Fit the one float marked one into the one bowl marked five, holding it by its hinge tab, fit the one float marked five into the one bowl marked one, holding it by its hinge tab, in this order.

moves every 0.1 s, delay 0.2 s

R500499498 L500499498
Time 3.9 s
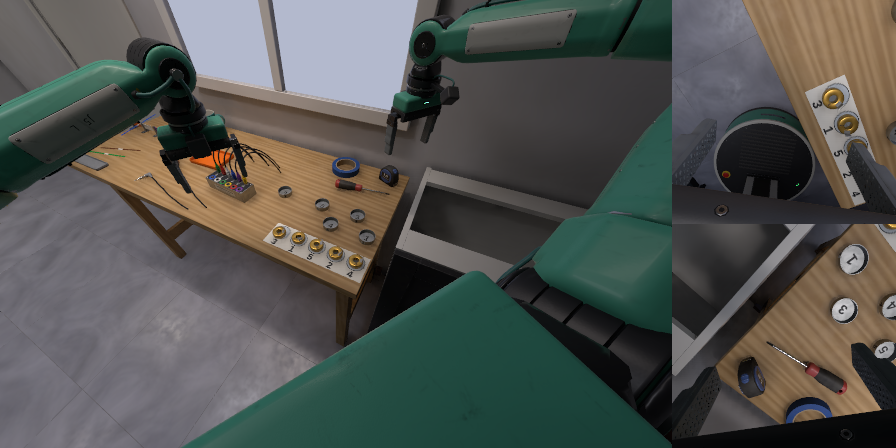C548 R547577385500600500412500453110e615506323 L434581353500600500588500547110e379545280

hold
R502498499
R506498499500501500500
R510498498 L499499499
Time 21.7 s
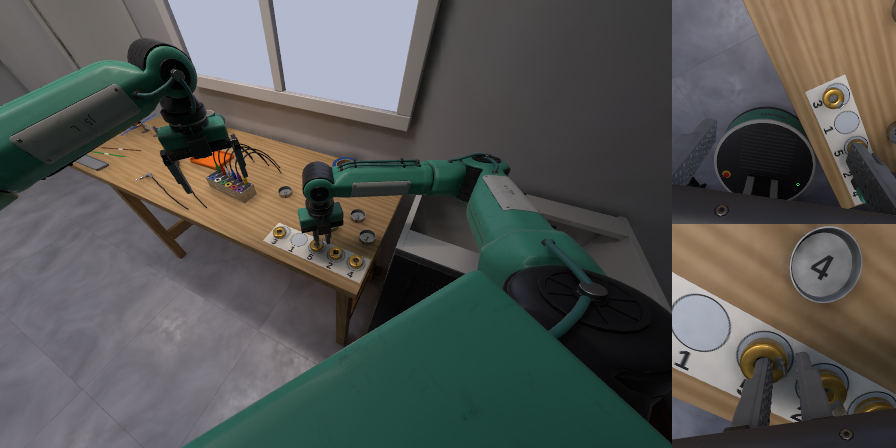C548 R491633350500600499597500524020e584580355 L435581353500600500588500547110e380545280

R500499499
hold
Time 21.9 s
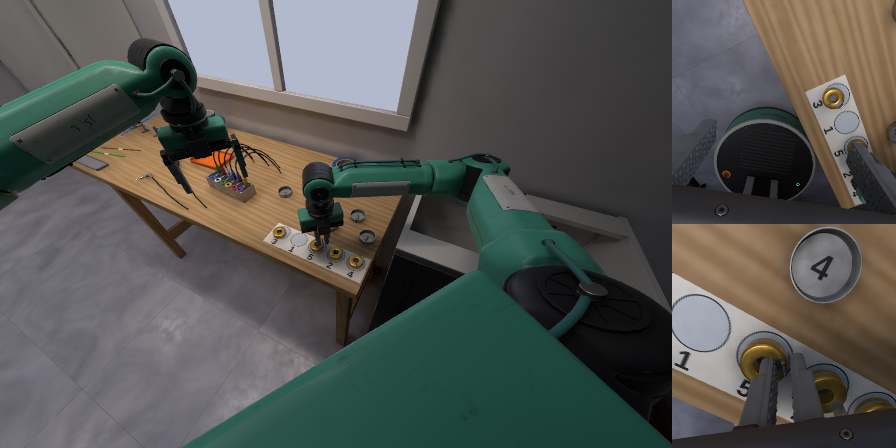C548 R491633350500600500597500524003e584580355 L435581353500600500588500547110e380545280

R500499499
R500497499
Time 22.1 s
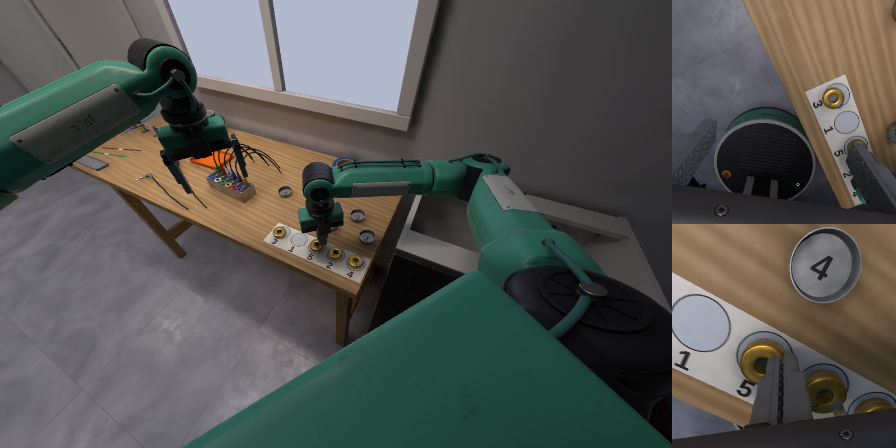C548 R491632350500600500597500524001e584580355 L435581353500600500588500547110e380545280

R500493499
R500487499
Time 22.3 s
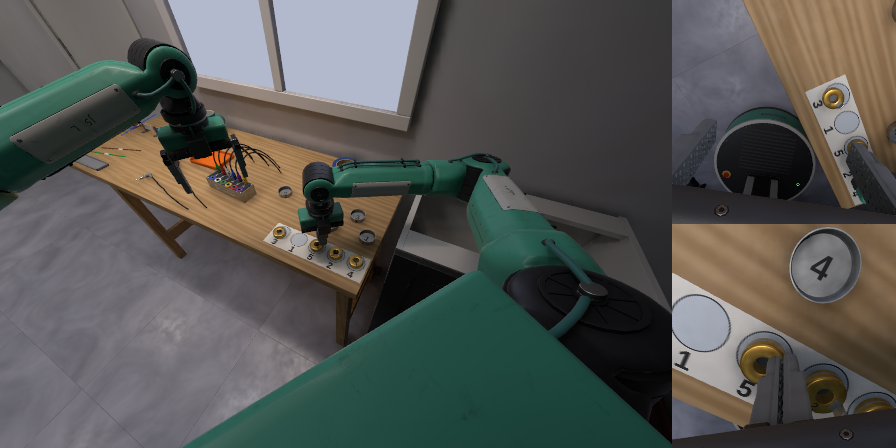C548 R491632350500600500597500524001e584580355 L435581353500600500588500547110e380545280

R499482499
R499480499
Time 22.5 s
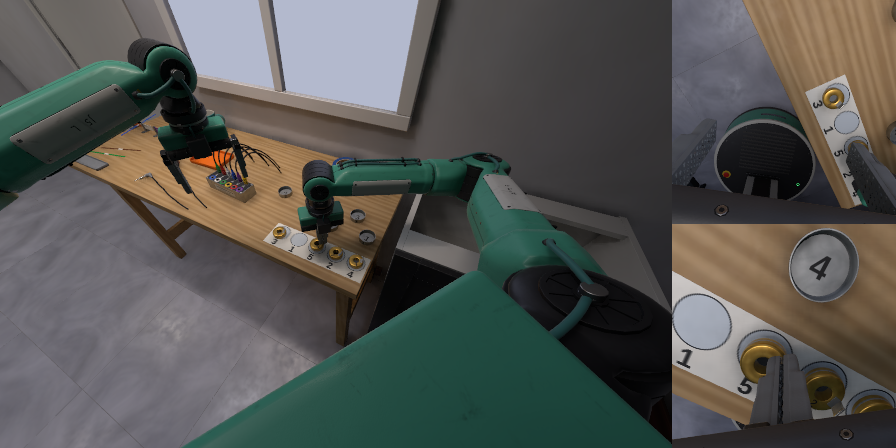C548 R491631350500600500597500524001e584580355 L435581353500600500588500547110e380545280

R499481499
R500485499
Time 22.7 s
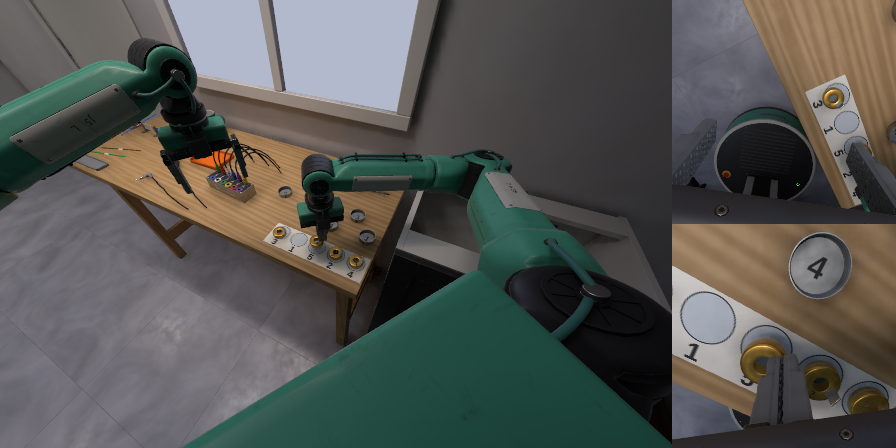C548 R491627350500600500597500524001e584578355 L435581353500600500588500547110e380545280

R500490498
R500495499
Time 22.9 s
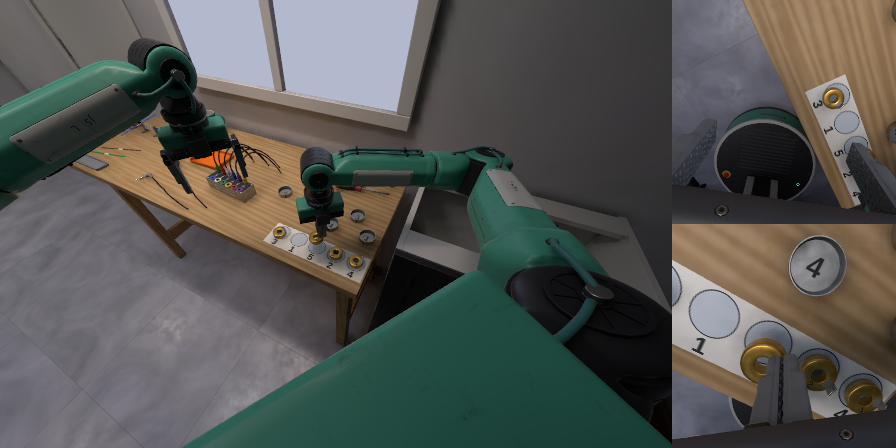C548 R491623350500600500597500524001e584577356 L435581353500600500588500547110e380545280

hold
hold
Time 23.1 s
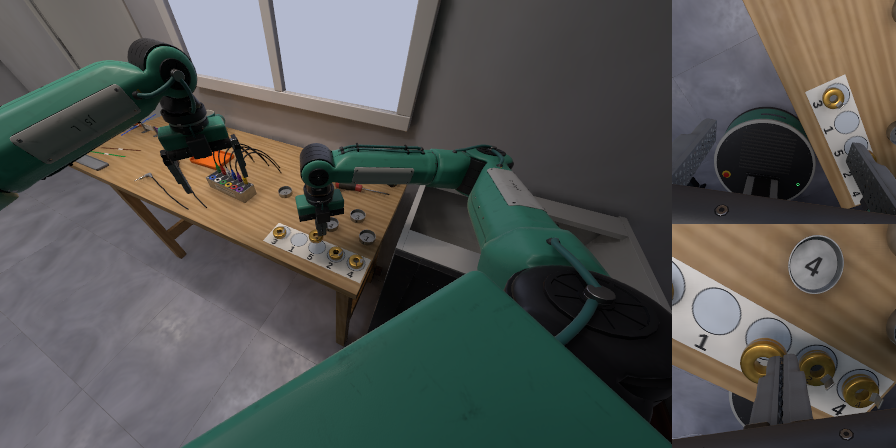C548 R491621350500600500597500524001e584576356 L435581353500600500588500547110e380545280

hold
R505499500
R512499501
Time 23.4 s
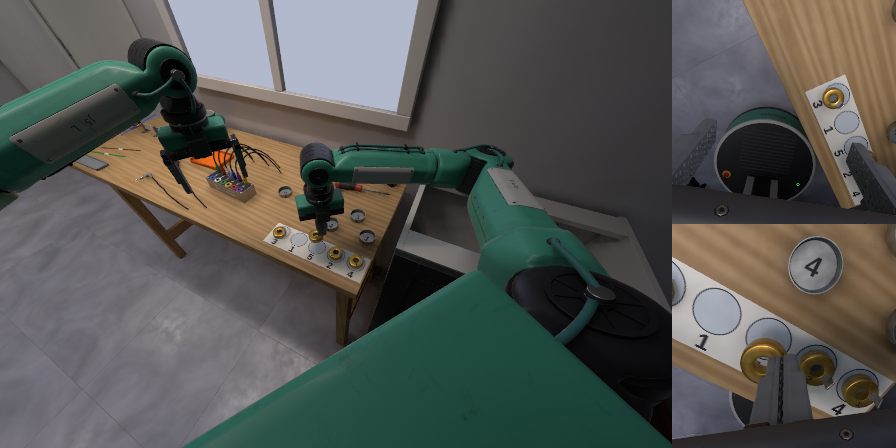C548 R491621350500600500597500524001e584576356 L435581353500600500588500547110e380545280

R522498503
R531498504
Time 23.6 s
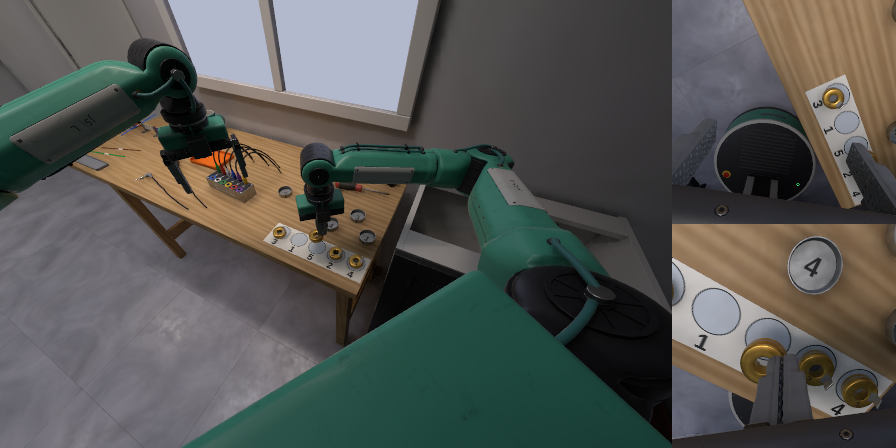C548 R492621350500600500597500524001e584576355 L435581353500600500588500547110e380545280

R539497506e538490485
R544497507e542488481
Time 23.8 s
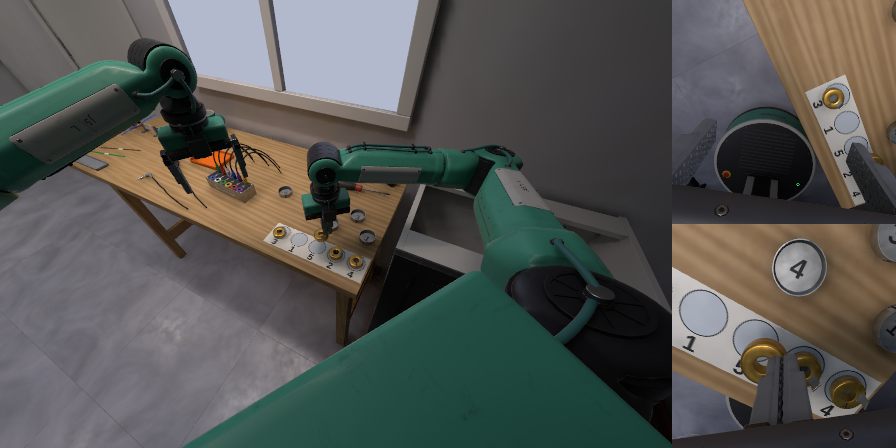C548 R497621351500600500597500524001e589575354 L435581353500600500588500547110e380545280

R545497508e542489478
R543498507
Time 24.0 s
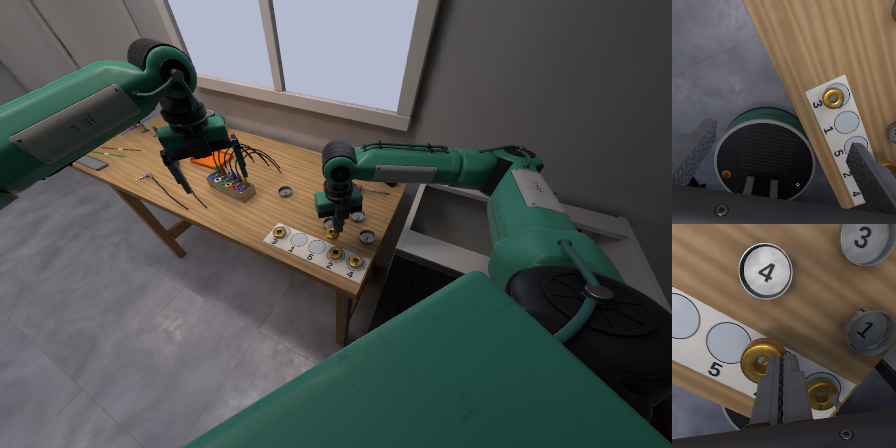C548 R505621352500600500597500524001e598573350 L435581353500600500588500547110e380545280

R537501506
R529504505
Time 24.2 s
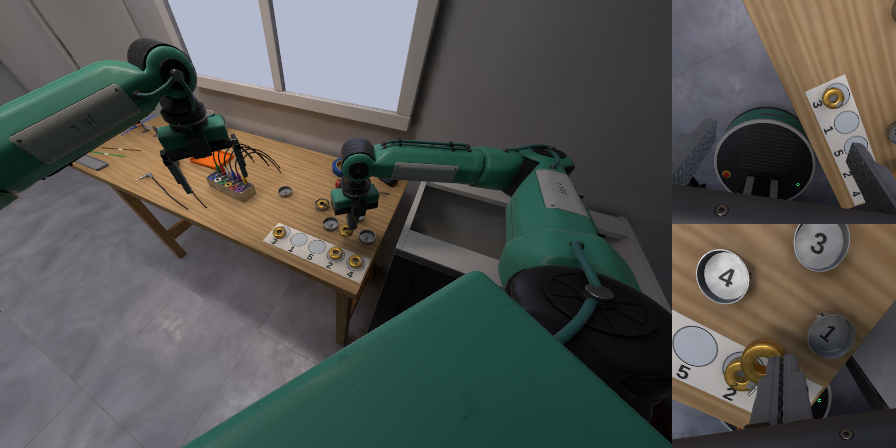C548 R515621354500600500597500524001e607570345 L435581353500600500588500547110e379545280

R518506503
R509507501
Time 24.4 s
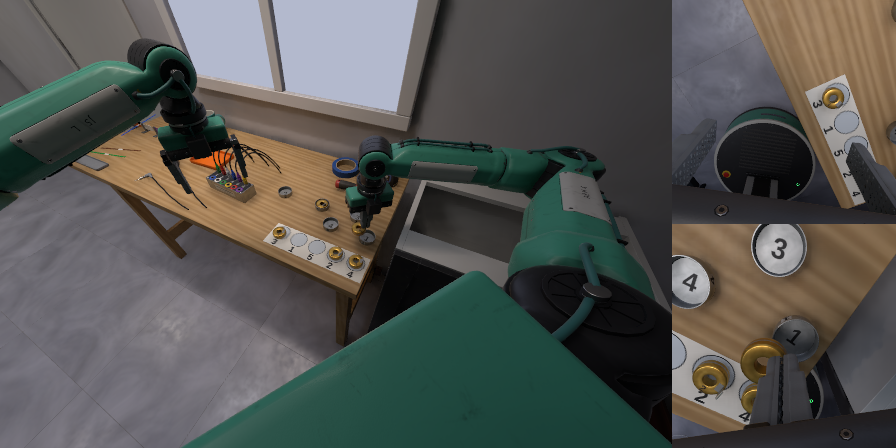C548 R523621356500600500597500524001e615569340 L434581353500600500588500547110e379545280

R504505499
R501503499
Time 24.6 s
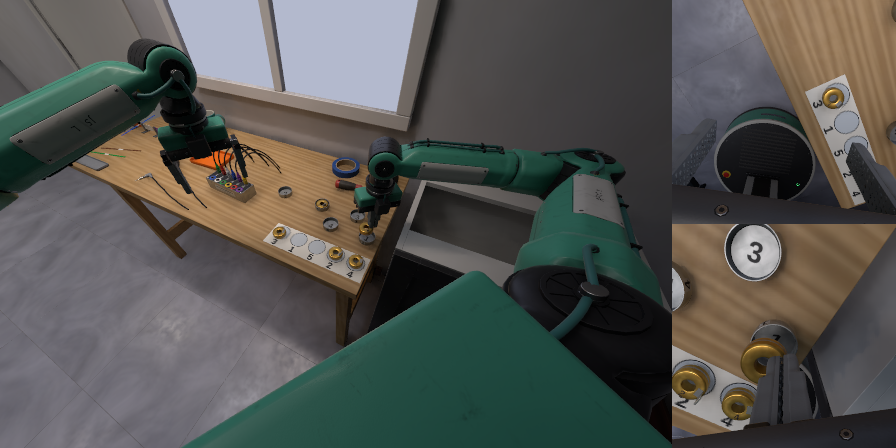C548 R528622357500600500597500524001e619568337 L434581353500600500588500547110e379545280

hold
hold
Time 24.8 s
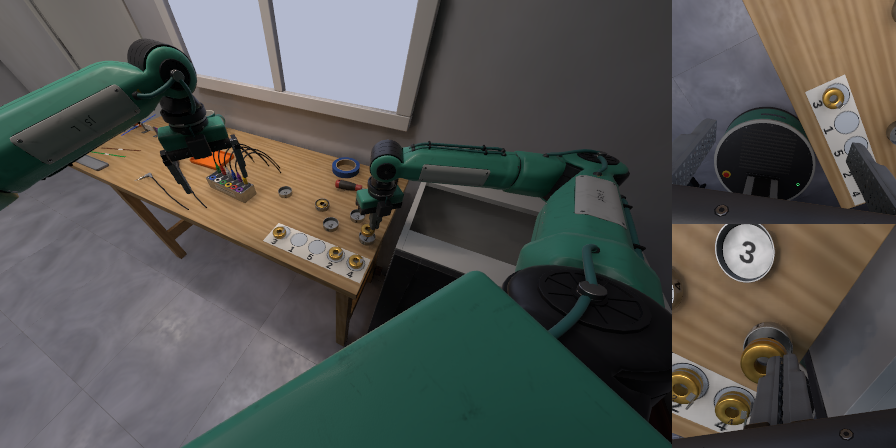C548 R529624357500600500597500524001e619568336 L434581353500600500588500547110e379545280

hold
R500500499
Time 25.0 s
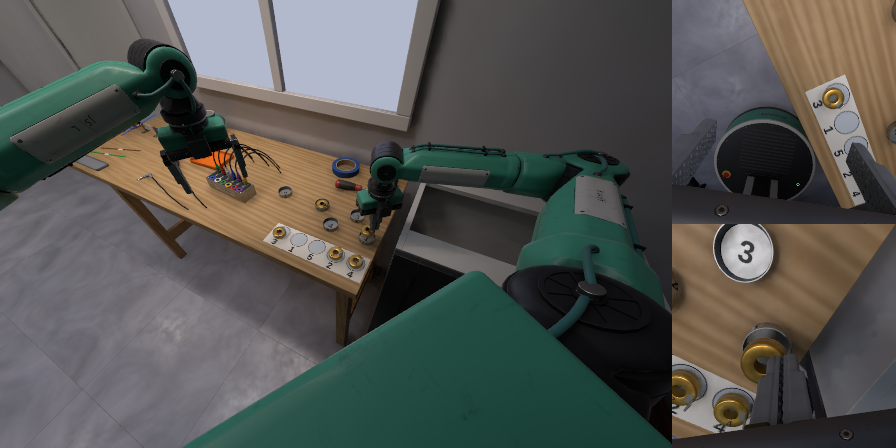C548 R529625357500600500597500524001e619568336 L434581353500600500588500547110e379545280

R500502498
R500504498
R499505498
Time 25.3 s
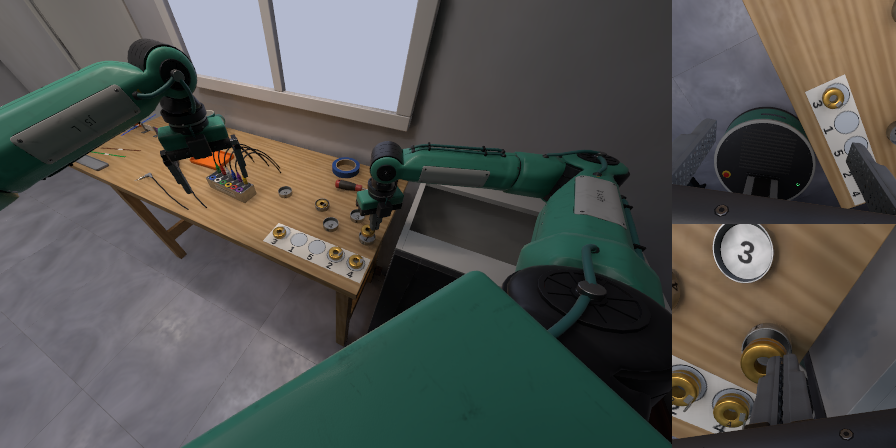C548 R529625357500600500597500524001e619568336 L434581353500600500588500547110e379545280

R499505499
R500505499
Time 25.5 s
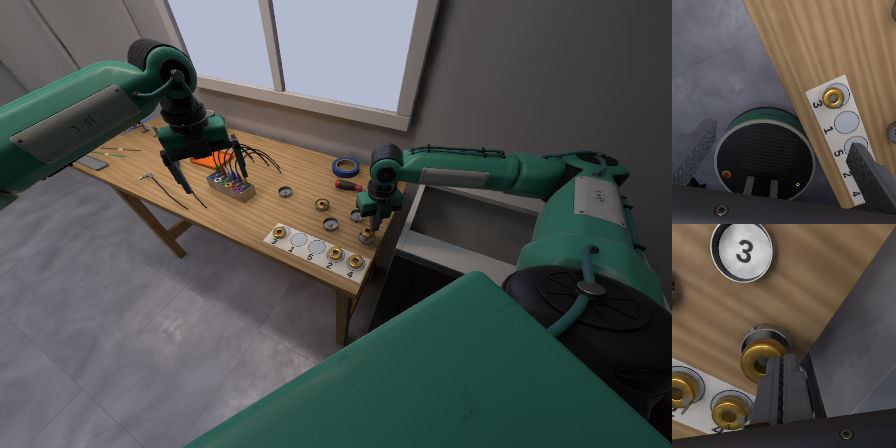C548 R529626357500600500597500524001e619568336 L434581353500600500588500547110e379545280

R500504499
R500504499
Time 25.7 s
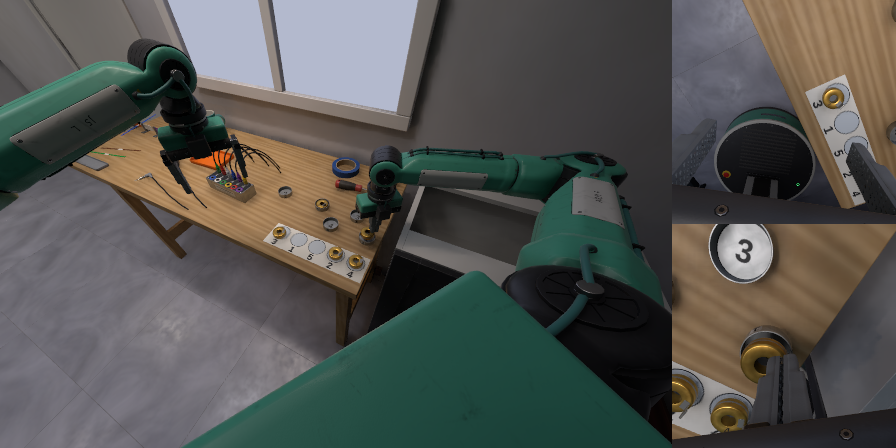C548 R529627357500600500597500524001e619569336 L434581353500600500588500547110e379545280

R500504499
R500505498
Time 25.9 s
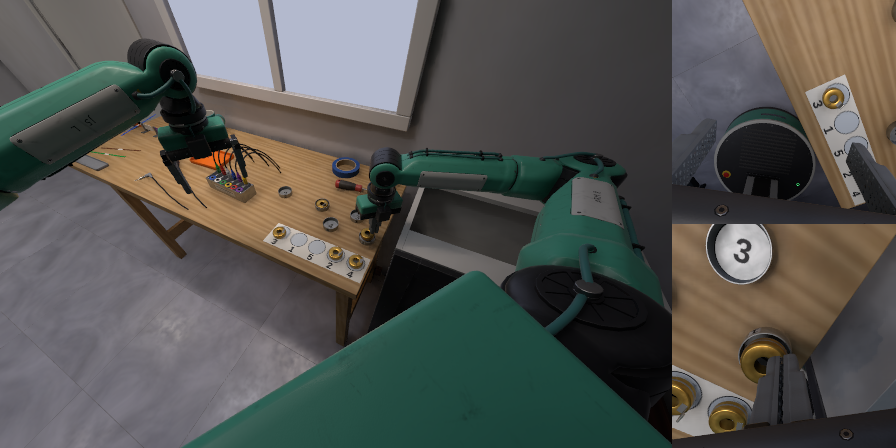C548 R529629357500600500597500524001e619569336 L434581353500600500588500547110e379545280

R499505498
R499504499
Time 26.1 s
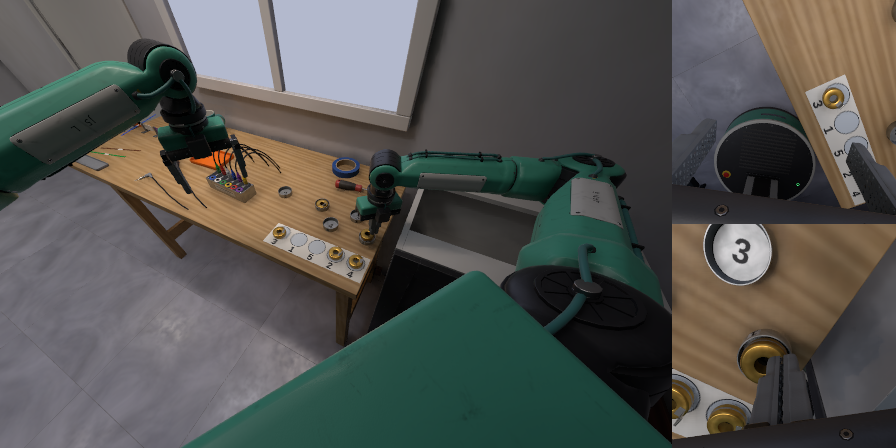C548 R529630357500600500597500524001e619570336 L434581353500600500588500547110e379545280

R500504499
R500504499
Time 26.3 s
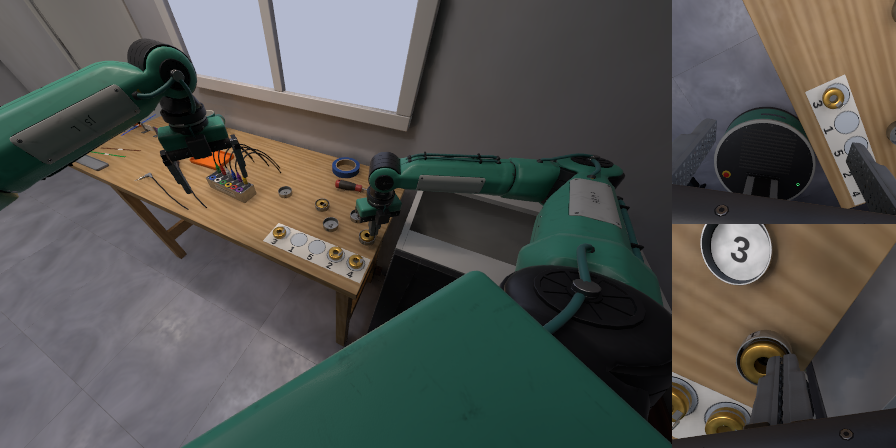C548 R529631357500600500597500524001e619570336 L434581353500600500588500547110e379545280

R500498499
hold
